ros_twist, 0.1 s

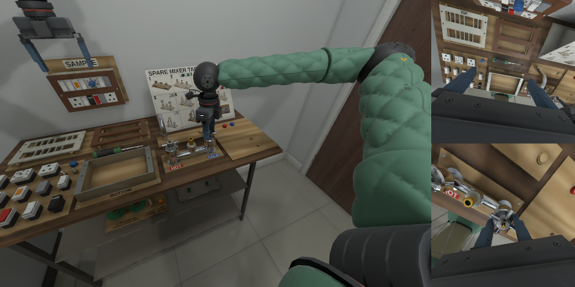R 614 -210 945, 0 0 -100, 71 -70 0, 40. L 827 185 1176, 0 0 -100, 0 -100 0, 110. Base. Head -23 38. Camera 142 -35 1294, 72 -31 -62, -39 -92 0

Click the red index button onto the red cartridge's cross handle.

right_twist: {linear: {x: 0.011, y: -0.008, z: 0.064}, angular: {x: 0.00, y: 0.00, z: 0.00}}
right_gripper: {position: 0.046}
left_twist: {linear: {x: 0.000, y: 0.000, z: 0.000}, angular: {x: 0.00, y: 0.00, z: 0.00}}
left_gripper: {position: 0.110}
cmd_vel: {linear: {x: 0.000, y: 0.000}, angular: {z: 0.00}}
head: {pan: 0.00, tilt: 0.00}
